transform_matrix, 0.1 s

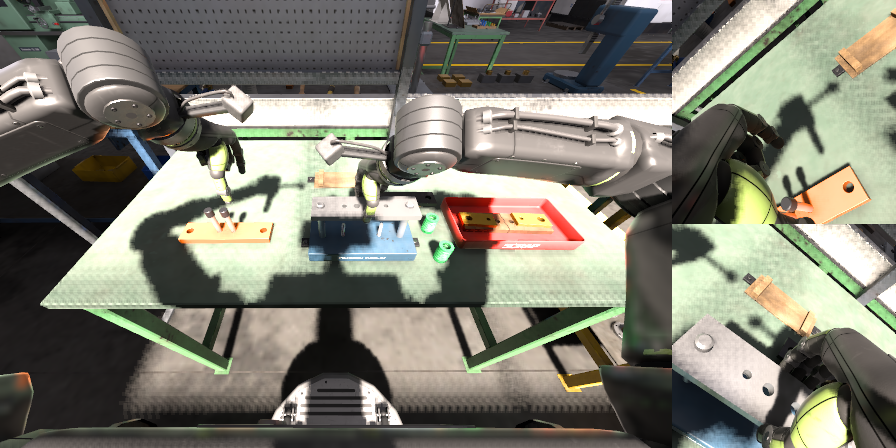R 429 -56 127, -2 7 -100, 100 9 -1, 51, tips 16 18 125, 21 84 125, 4 83 126, -12 82 122, -27 86 110. L 449 195 173, 0 0 -100, -100 -1 0, 49, tips 15 -3 124, 15 -91 125, 6 -44 74, -10 -40 66, -21 -39 60. Base. Head 0 48. Camera 102 1 437, 67 0 -74, 0 -100 0
right matrix: -0.093 0.996 -0.017 0.429 0.993 0.094 0.072 -0.056 0.073 -0.011 -0.997 0.127; gripper: 0.051; thumb: 0.016 0.018 0.125; index: 0.021 0.084 0.125; middle: 0.004 0.083 0.126; ring: -0.012 0.082 0.122; little: -0.027 0.086 0.110
left matrix: 0.012 -1.000 0.001 0.449 -1.000 -0.012 0.000 0.195 0.000 -0.001 -1.000 0.173; gripper: 0.049; thumb: 0.015 -0.003 0.124; index: 0.015 -0.091 0.125; middle: 0.006 -0.044 0.074; ring: -0.010 -0.040 0.066; little: -0.021 -0.039 0.060
base: 0.000 0.000 0.000
head: 0.002 0.836

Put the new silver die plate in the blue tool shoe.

right matrix: -0.093 0.996 -0.016 0.428 0.993 0.094 0.072 -0.057 0.073 -0.009 -0.997 0.124; gripper: 0.037; thumb: 0.018 0.065 0.106; index: 0.020 0.057 0.120; middle: 0.005 0.067 0.122; ring: -0.012 0.074 0.121; little: -0.028 0.088 0.109
left matrix: 0.012 -1.000 0.000 0.449 -1.000 -0.012 -0.001 0.195 0.001 0.000 -1.000 0.173; index: 0.015 -0.090 0.125
head: 0.001 0.834
